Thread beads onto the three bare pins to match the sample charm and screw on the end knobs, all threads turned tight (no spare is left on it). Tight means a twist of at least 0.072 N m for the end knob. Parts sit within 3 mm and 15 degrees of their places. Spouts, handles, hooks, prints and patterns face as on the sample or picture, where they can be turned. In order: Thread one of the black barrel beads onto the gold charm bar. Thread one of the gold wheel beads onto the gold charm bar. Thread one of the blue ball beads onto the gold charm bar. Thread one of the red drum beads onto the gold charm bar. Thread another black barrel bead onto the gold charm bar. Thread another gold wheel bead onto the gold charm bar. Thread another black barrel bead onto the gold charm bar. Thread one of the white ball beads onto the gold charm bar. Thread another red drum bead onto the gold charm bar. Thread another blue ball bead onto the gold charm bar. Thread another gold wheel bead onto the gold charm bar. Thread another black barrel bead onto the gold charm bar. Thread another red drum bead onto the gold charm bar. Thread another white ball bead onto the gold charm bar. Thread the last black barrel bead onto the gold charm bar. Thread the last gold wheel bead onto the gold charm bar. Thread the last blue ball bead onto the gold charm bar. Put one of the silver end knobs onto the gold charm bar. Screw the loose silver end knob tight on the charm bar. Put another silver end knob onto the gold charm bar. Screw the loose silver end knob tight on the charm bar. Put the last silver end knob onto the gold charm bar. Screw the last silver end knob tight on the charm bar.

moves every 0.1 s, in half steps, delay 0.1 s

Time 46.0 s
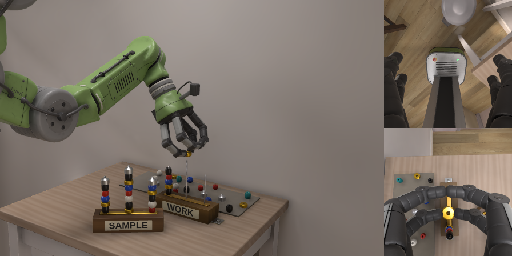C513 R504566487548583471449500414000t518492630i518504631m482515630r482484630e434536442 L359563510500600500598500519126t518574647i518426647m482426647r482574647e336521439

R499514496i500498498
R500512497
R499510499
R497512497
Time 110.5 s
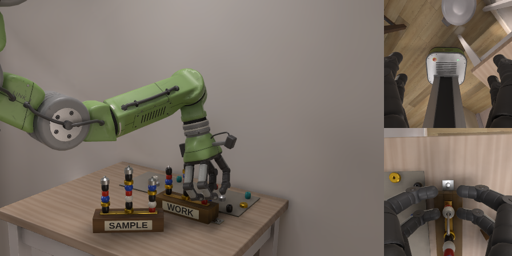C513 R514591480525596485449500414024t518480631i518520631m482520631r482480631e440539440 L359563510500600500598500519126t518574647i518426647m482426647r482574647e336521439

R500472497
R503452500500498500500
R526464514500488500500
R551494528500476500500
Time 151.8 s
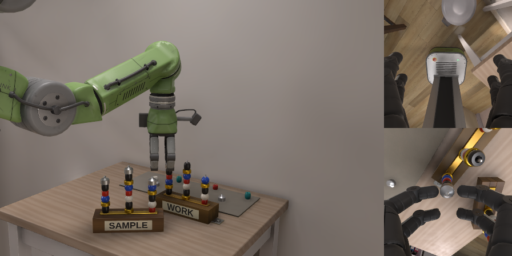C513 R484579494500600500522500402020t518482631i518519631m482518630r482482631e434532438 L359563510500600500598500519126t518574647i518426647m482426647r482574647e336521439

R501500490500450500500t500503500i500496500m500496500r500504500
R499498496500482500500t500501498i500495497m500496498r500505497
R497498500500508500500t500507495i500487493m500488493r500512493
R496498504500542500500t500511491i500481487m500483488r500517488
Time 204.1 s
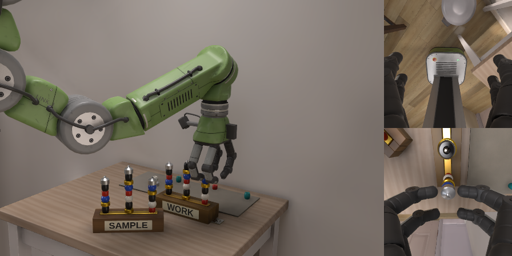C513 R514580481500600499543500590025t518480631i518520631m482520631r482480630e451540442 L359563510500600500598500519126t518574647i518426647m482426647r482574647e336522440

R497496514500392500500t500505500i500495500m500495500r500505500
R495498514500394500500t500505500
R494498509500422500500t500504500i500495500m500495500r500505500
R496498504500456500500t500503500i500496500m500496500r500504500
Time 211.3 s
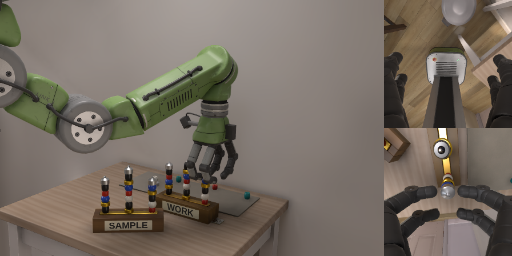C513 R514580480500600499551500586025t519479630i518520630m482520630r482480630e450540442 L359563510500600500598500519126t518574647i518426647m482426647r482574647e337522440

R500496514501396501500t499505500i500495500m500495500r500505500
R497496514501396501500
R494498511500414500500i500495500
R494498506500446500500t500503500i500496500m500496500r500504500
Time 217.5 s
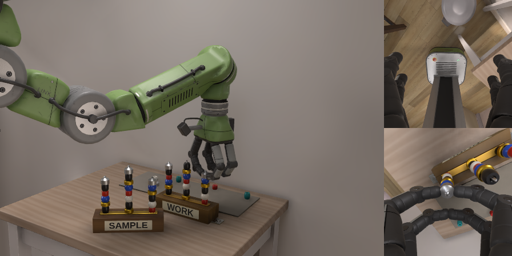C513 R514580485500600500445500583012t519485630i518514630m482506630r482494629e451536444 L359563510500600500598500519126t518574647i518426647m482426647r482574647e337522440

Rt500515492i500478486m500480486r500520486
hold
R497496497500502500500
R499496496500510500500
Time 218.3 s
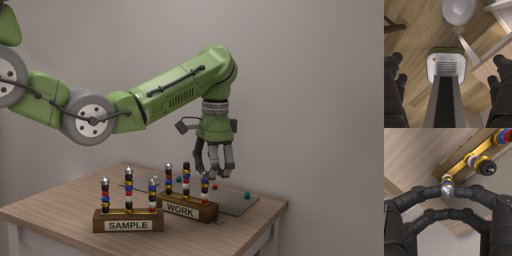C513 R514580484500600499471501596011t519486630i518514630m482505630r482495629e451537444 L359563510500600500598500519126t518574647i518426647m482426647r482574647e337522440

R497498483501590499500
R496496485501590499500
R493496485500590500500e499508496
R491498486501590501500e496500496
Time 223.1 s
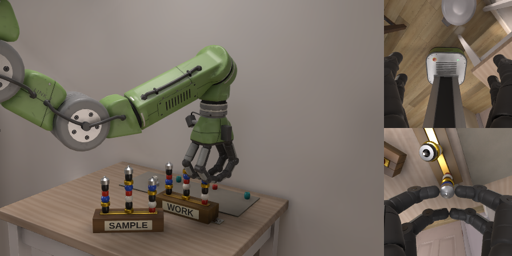C513 R513580479500600500578500563019t519482631i518517630m482508631r482494631e449539441 L359563510500600500598500519126t518574647i518426647m482426647r482574647e337522440

Rt500505498i500495498m500496497r500505497
Rt500512495i500486493m500488491r500513491
Rt500516491i500479487m500481485r500520484
Rt500515491i500479487m500480485r500521484
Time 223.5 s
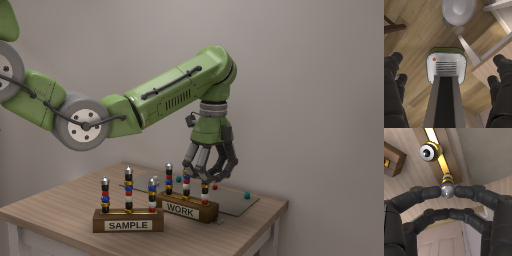C513 R513580479500600500578500563014t519486630i518515630m482506630r482495630e449539441 L359563510500600500598500519126t518574647i518426647m482426647r482574647e337522440

Ri500478487m500480486
hold
hold
Rt500515491i500478486
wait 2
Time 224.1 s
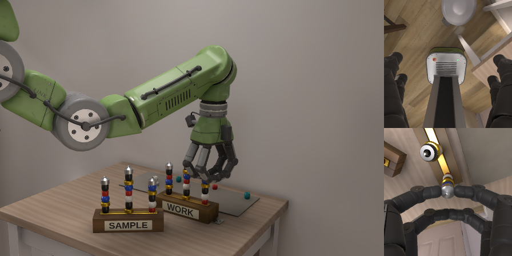C513 R513580479500600500578500563013t519486630i518515630m482506629r482496629e449539441 L359563510500600500598500519126t518574647i518426647m482426647r482574647e337522440

hold
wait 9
R499498496500504500500
R494498494501526499500
R493498493501550499500
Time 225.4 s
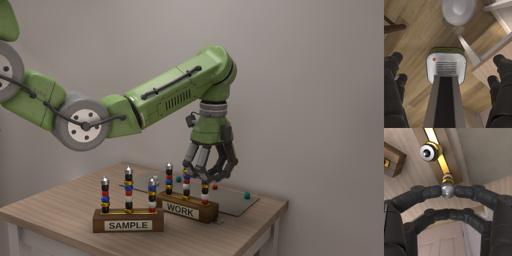C513 R513580479500600500580500560013t519486630i518515630m482506629r482496629e449539441 L359563510500600500598500519126t518574647i518426647m482426647r482574647e337522440

R491496492500556500500
R491496494500550500500
R496498496500532500500
hold
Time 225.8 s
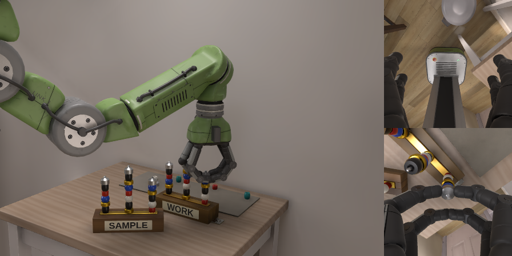C513 R511580478501600500596499526012t519487630i518515630m482506629r482496629e448541440 L359563510500600500598500519126t518574647i518426647m482426647r482574647e336522440

R499496496
hold
Rt499514491i501480488m500481487r500520486
Rt499507496i500489495m500490494r500510494
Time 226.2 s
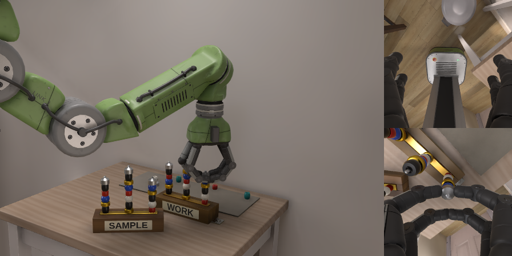C513 R511580478500600500597500525012t519487630i518514630m482506629r482496629e448542440 L359563510500600500598500519126t518574647i518426647m482426647r482574647e337522440

Rt501500500i500499500m500499500r500501500
Rt501499500i500501500m500501500r500499500
Rt501499500i500502500m500501500r500499500
Rt500499499i500502499m500502499r500498499
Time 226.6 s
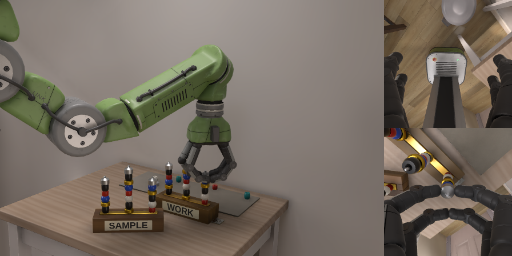C513 R511580478501600500597500524016t520484631i518516631m482508630r482494631e448541440 L359563510500600500598500519126t518574647i518426647m482426647r482574647e337522440

Rt500497499i500503499m500503499r500497499
Rt499491499i500509499m500512500r500487500
Rt499492501i500508501m500512501r500486501
Rt499497500i500504501m500510501r500488501
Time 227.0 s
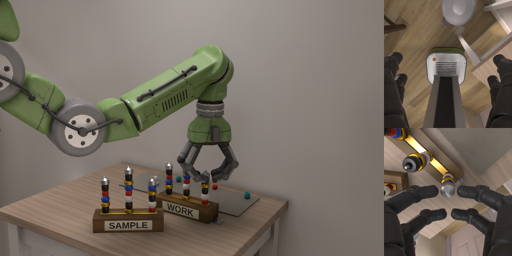C513 R511580478500600500597500524027t519478630i518522630m482514630r482487630e448541440 L359563510500600500598500519126t518574647i518426647m482426647r482574647e337522440

Ri500499501
hold
Rt500501500i500498500
hold
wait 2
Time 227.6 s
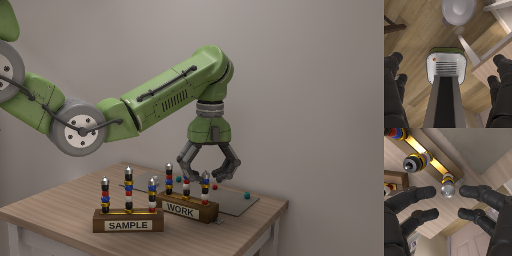C513 R511580478500600500597500524028t518478631i518522631m482521630r482478631e448541440 L359563510500600500598500519126t518574647i518426647m482426647r482574647e337522440

R499474501500492500500
R497452506500480500500
R495456514500456500500
R493470521500434500500
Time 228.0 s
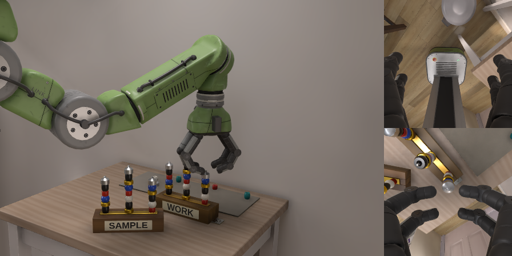C513 R511574479501600500594500535028t518478631i518522631m482522630r482478631e449538441 L359563510500600500598500519126t518574647i518426647m482426647r482574647e337522440

R493482527500426500500
R493488530500424500500
R492492531501422501500
R489496531501424501500
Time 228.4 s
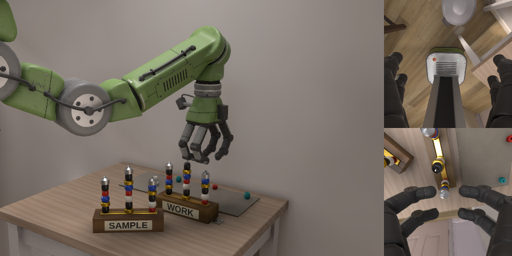C513 R510570486500600500560500580028t518478631i518522631m482522630r482478631e449533444 L359563510500600500598500519126t518574647i518426647m482426647r482574647e337522440

R486498531500424500500
R483498531500424500500
R482500533500424500500
R482500533500424500500
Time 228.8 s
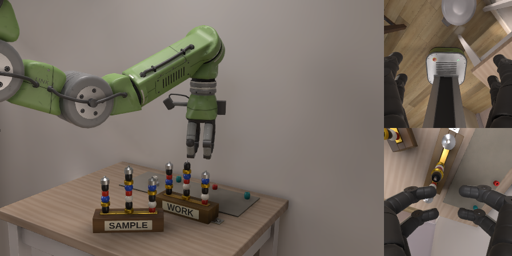C513 R507570493500600499505501600028t518478631i518522631m482522630r482478631e449530447 L359563510500600500598500519126t518574647i518426647m482426647r482574647e337522440

R481502531500422500500
R481502531503424500500
R478504531503424500500
R475504531500424500500
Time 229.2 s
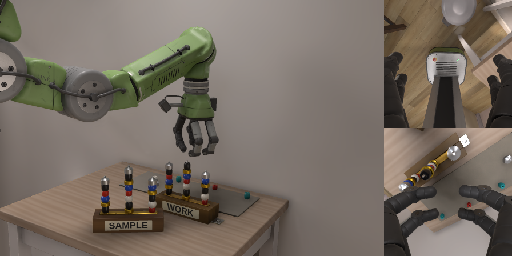C513 R503571501500600500449500586028t518478631i518522631m482522630r482478631e449528449 L359563510500600500598500519126t518574647i518426647m482426647r482574647e337522440

R475504529500424500500
R473504527500424500500
R472506526500424500500
R472508523500422500500
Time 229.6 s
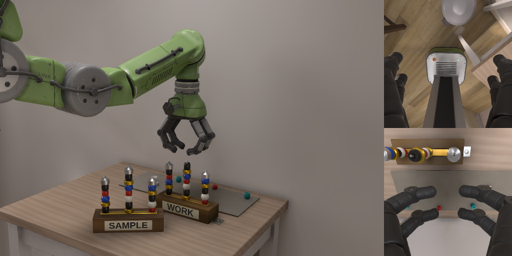C513 R497573508500600499410501543028t518478631i518522631m482522630r482478631e447526452 L359563510500600500598500519126t518574647i518426647m482426647r482574647e337522440

R471508522501422501500
R471508522501424501500
R472508520500424500500
R472508517501424499500
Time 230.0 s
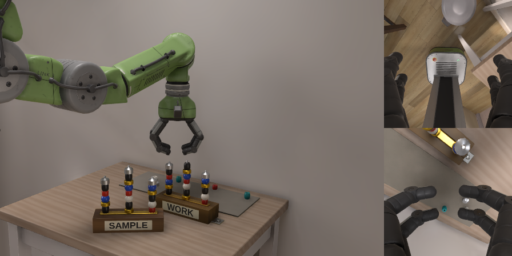C513 R491575514500600499401500485028t518478631i518522631m482522630r482478631e445525453 L359563510500600500598500519126t518574647i518426647m482426647r482574647e337522440

R471510516503424500500
R472512515500424500500
R476510513500424500500
R476510513500424500500
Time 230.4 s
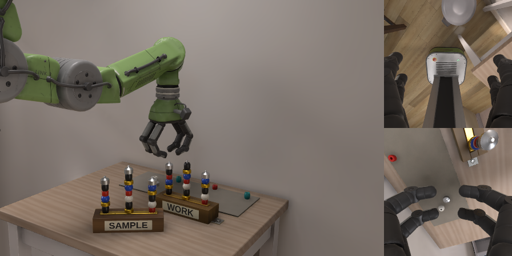C513 R485578518501600500426500432028t518478631i518522631m482522630r482478631e443524454 L359563510500600500598500519126t518574647i518426647m482426647r482574647e337522440

R476514510500424500500
R476514510501424501500
R480516509501424501500
R482516507500424500500
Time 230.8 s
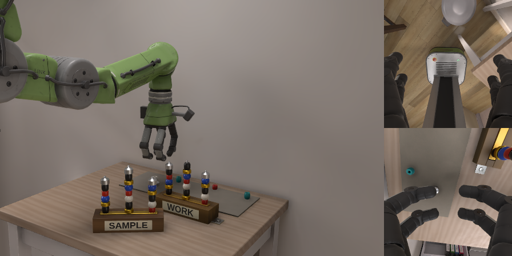C513 R481581521500600500476500403028t518478631i518522631m482522630r482478631e441524454 L359563510500600500598500519126t518574647i518426647m482426647r482574647e337522440

R483518509500424500500
R485520510500422500500
R487524510500422500500
R487526510501424501500
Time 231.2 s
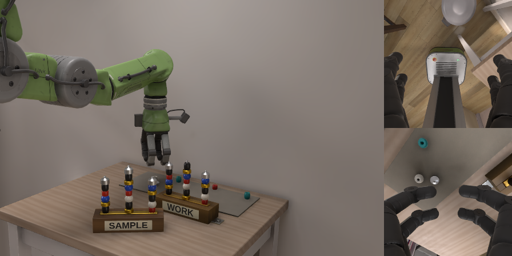C513 R477586523500600499535499406028t518478631i518522631m482522630r482478631e440523456 L359563510500600500598500519126t518574647i518426647m482426647r482574647e337522440

R490528510503430500500
R493532507501438499500
R494534506500454500500
R496534504500470500500
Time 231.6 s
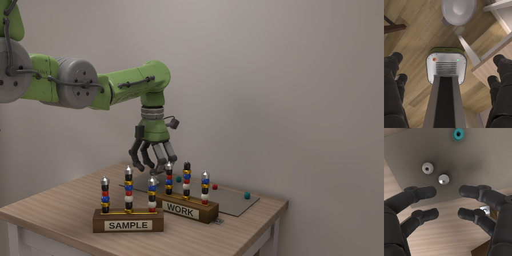C513 R476593526500600499576499435028t518478631i518522631m482522630r482478631e440524457 L359563510500600500598500519126t518574647i518426647m482426647r482574647e337522440

R499520501501484499500
hold
hold
hold
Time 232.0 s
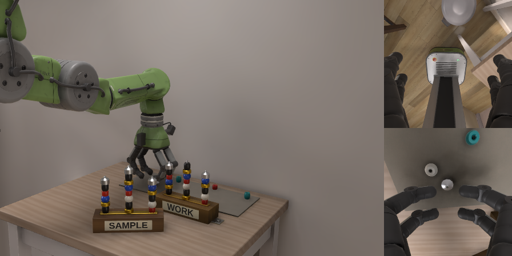C513 R476597526501600500582499443028t518478631i518522631m482522630r482478631e440525458 L359563510500600500598500519126t518574647i518426647m482426647r482574647e337522440

R497510497
R496522496
R496524496
R499520499t500503500i500497500m500497500r500503500
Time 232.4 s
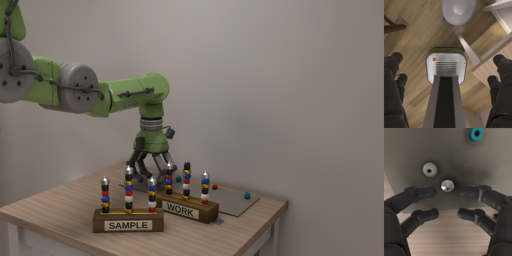C513 R475601526501600500582499443028t518478631i518522631m482522630r482478631e440527458 L359563510500600500598500519126t518574647i518426647m482426647r482574647e337522440

R499514499501500501500t500505500i500495500m500495500r500505500
R499508499i500495500r500505500
R499504496t500503500i500495500m500495500r500505500
Rt500503500i500495500m500495500r500505500
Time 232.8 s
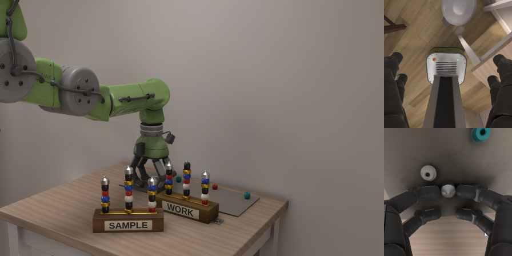C513 R475604526500600500582500443019t518483631i518518631m482517630r482483631e440528458 L359563510500600500598500519126t518574647i518426647m482426647r482574647e337522440

Ri500495500m500495500r500505500
Rt500498500i500500499m500495500r500505500
Ri500500499m500495500r500505500
Rm500495500r500505500
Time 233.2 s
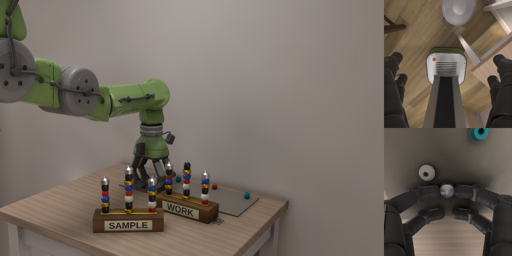C513 R475604526500600500582500443017t518482631i518515631m482512631r482488631e440528458 L359563510500600500598500519126t518574647i518426647m482426647r482574647e337522440

Rm500495500r500505500
Rm500495500r500505500
Rt500504499i500497499m500498499r500502499
Rt500507498i500494498m500496497r500505497
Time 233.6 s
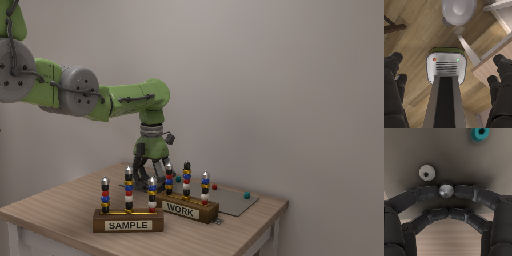C513 R475604526500600500582500443018t518481631i518516631m482507631r482493631e440528458 L359563510500600500598500519126t518574647i518426647m482426647r482574647e337522440

Rt500504500i500495500m500497499r500503499
Rt500502499i500498499m500497499r500504498
Rt500504498i500494497m500494497r500506497
Rt500506497i500491495m500491495r500509495
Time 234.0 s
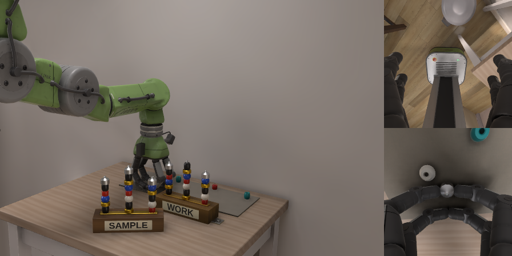C513 R475604526500600500582500443015t518484631i518515631m482506631r482494631e440528458 L359563510500600500598500519126t518574647i518426647m482426647r482574647e337522440

Rt500506497
Rt500506497m500491495r500510495
R499492499i500491496
R500468497t500506497
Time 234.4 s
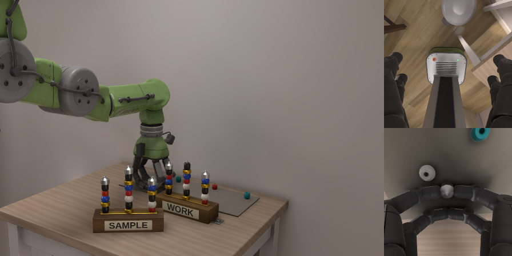C513 R475604526500600500582500443013t518485630i518514630m482506630r482495631e440528458 L359563510500600500598500519126t518574647i518426647m482426647r482574647e337522440

R501438493500502500500
R508410477500504500500
R518396456500508500500
R530400435499512499500
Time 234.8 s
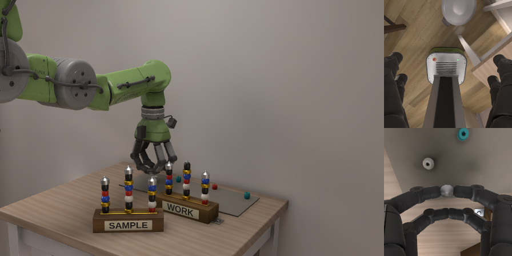C513 R477589523500600501581500441013t518485630i518514630m482506631r482495631e439524455 L359563510500600500598500519126t518574647i518426647m482426647r482574647e337522440

R540414419497514500500e499492460 Le500498503
R547432406499516501500
R550448400499516501500
R548464402497516500500
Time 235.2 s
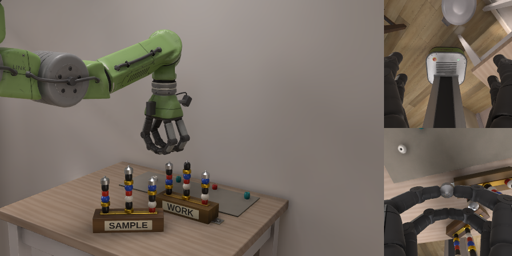C513 R486572505500600501574501433013t518485630i518514630m482506631r482495631e438521445 L359563510500600500598500519126t518574647i518426647m482426647r482574647e337522440

R544480409497516500500
R533496429497512500500
R522506452497508500500
R512508473
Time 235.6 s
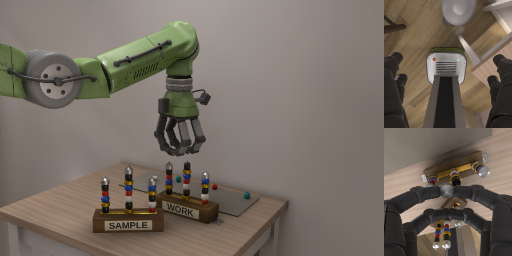C513 R494569488500600501567500426013t518485630i518514630m482506631r482495631e437520438 L359563510500600500598500519126t518574647i518426647m482426647r482574647e337522440

hold
hold
hold
R497506497500502500500e501512501 Le500498500
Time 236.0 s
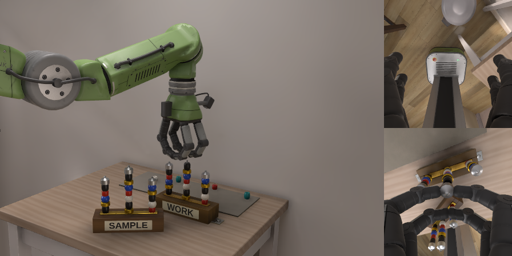C513 R496570486500600500566500425013t518485630i518514630m482506631r482495631e437520437 L359563510500600500598500519126t518574647i518426647m482426647r482574647e337522440

R497514497e501520501 Le500496500
R500514497
R500510497
R499508499
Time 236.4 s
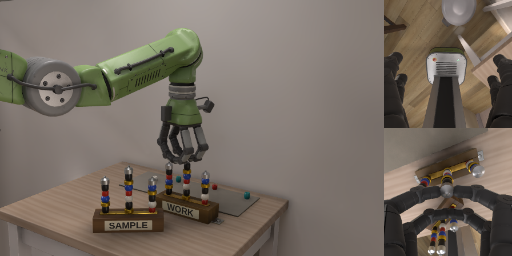C513 R496572486500600500565500424013t518485630i518514630m482506631r482495631e437523437 L359563510500600500598500519126t518574647i518426647m482426647r482574647e336522439

R497506497
R497504497
hold
R499500499
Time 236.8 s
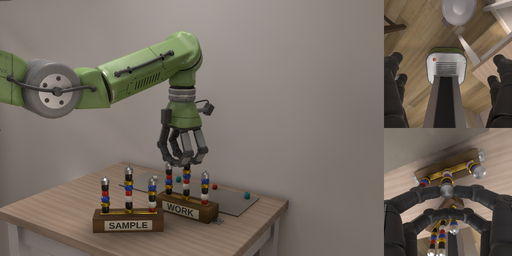C513 R496574486500600500565500424013t518485630i518514630m482506631r482495631e437524437 L359563510500600500598500519126t518574647i518426647m482426647r482574647e336522439

hold
hold
R497500497500510500500
R494500500500526500500
R493500504500558500500
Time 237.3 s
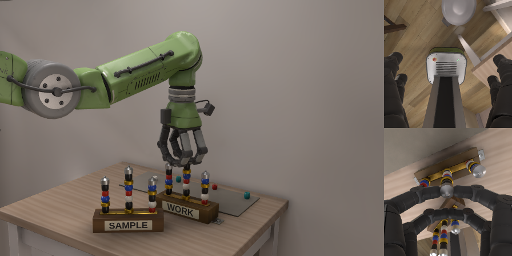C513 R495574486500600500561500421013t518485630i518514630m482506631r482495631e437524437 L359563510500600500598500519126t518574647i518426647m482426647r482574647e337522440

R492500511500592500500
R495500514500606500500
R496500516500608500500
R502500516500610500500
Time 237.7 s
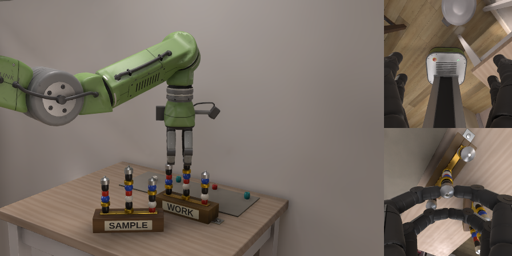C513 R494574489500600500497500400013t518485630i518514630m482506631r482495631e438528439 L359563510500600500598500519126t518574647i518426647m482426647r482574647e337522440

R504500515500610500500
R507500513500610500500
R510500510501608499500
R513500507501608499500e516512513 Le500498500
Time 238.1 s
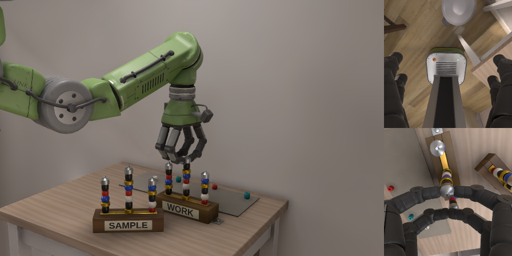C513 R496574492500600499424500435013t518485630i518514630m482506631r482495631e441532442 L359563510500600500598500519126t518574647i518426647m482426647r482574647e336522439

R514498505500608500500
R516498501500610500500e514500508
R517500497501610499500e510496504
R515500493501610499500e510502504 Le500498500
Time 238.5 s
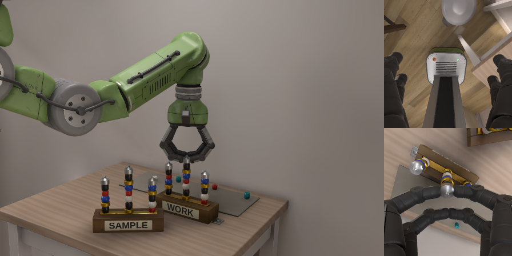C513 R499574494500600499401500513013t518485630i518514630m482506631r482495631e444533444 L359563510500600500598500519126t518574647i518426647m482426647r482574647e336521439

R515498490501610499500e510504501
R513498487501608499500e508502500
R510500484500608500500
R507500482500610500500e500500494 Le501506504
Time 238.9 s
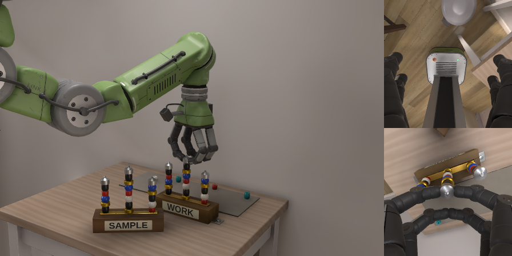C513 R503574492500600500442500582013t518485630i518514630m482506631r482495631e446534445 L359563510500600500598500519126t518574647i518426647m482426647r482574647e336521439

R504498482500604500500e496494490
R501498487501572499500e496498493
R498500493501538499500t500504498i500494497m500493496r500507496e497502497
R499500496500516500500t500501499i500498499m500497499r500503499
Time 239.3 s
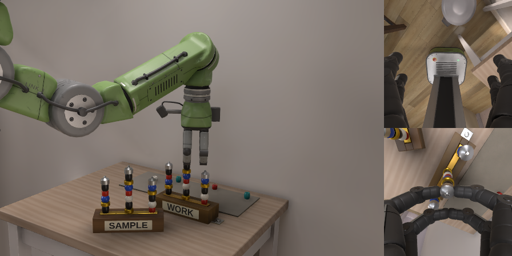C513 R504574489500600500503500600013t518485630i518514630m482506631r482495631e446533443 L359563510500600500598500519126t518574647i518426647m482426647r482574647e336522439

Rt500499500i500501500m500501500r500499500
Rt500499500i500501500
Rt500498500i500502500m500502499r500498499
Rt500498500i500502500m500502500r500498500
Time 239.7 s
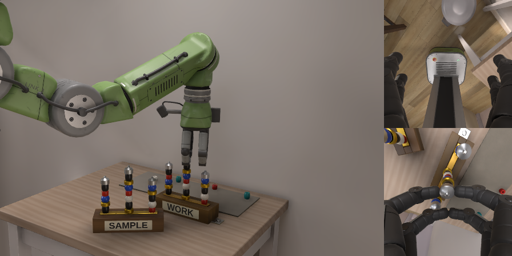C513 R504574489500600500507500600016t518483630i518515630m482508631r482493631e446533443 L359563510500600500598500519126t518574647i518426647m482426647r482574647e337522440

Rt500494501i500506500m500507500r500493500
Rt500494500i500507500m500512500r500487500
Rt500497500i500504501
Rt500501500i500500501
Ri500499500
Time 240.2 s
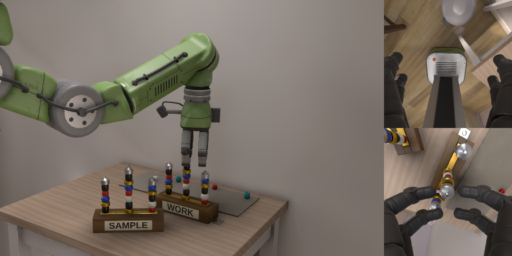C513 R504574489500600500507500600028t518477631i518522630m482518631r482483631e446534443 L359563510500600500598500519126t518574647i518426647m482426647r482574647e336522439

hold
hold
hold
R497494497500490500500
R497492500500474500500
